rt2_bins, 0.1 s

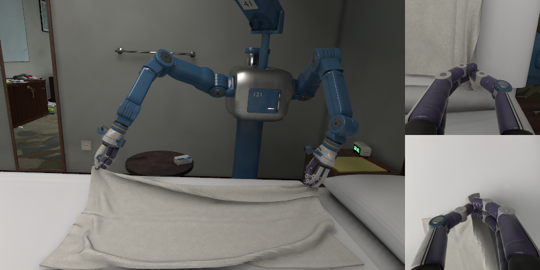R 545 -690 697, 26 -43 -86, -87 28 -41, 0, tips 0 -6 143, 12 6 145, -12 7 145. L 583 90 679, -11 -32 -94, -99 -5 13, 0, tips 0 3 145, 12 0 145, -12 -12 147. Camera 1496 -356 1101, -96 4 -27, 3 100 5

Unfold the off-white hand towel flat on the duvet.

0 126 128 127 128 131 129 255 128 128 128 128 128 128 128 128 128 126 128 127 128 128 128 255 128 128 128 128 128 128 128 128 128
